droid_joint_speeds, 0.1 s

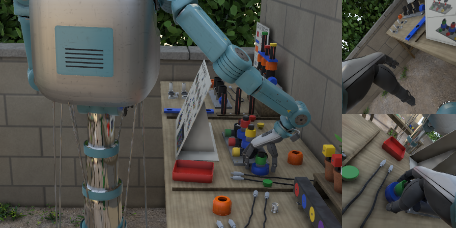R joints -36 38 39 46 84 -89 -155, -35 -558 20, 0 0 -100, 20 98 0, 69, tips 15 5 125, 22 89 126, 4 89 125. L joints 6 4 -65 101 -28 -84 65, 282 -35 94, 0 0 -100, -100 0 0, 96, tips 15 12 123, 21 -106 124, 4 -106 125. Torso joints 520. Base. Camera -1522 -420 670, 95 11 -31, 12 -99 2

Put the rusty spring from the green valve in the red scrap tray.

[-0.23, -0.04, 0.13, 0.36, 0.06, -0.07, 0.19, 0.28, 0.000, 0.000, 0.000, 0.000, 0.000, 0.000, 0.000, 0.000, 0.000, 0.00, 0.00, 0.00, 0.00, 0.00, 0.00, 0.00, 0.00, 0.000, 0.000, 0.000, 0.000, 0.000, 0.000, 0.000, 0.000, 0.000, 0.000, 0.000, 0.000, 0.00]
